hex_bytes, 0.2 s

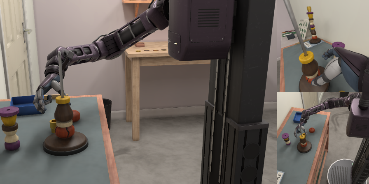R -255 364 1010, 47 71 -53, -75 0 -67, 72, tips 13 -3 104, 20 81 105, 6 81 105, -8 34 55, -18 32 50. Base. Camera 1359, 0 30 95, 100 0 0

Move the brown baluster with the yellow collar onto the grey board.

86F7FA8ED8008008003D17FF83F8008007B18008017BE800800800800800800800800800800
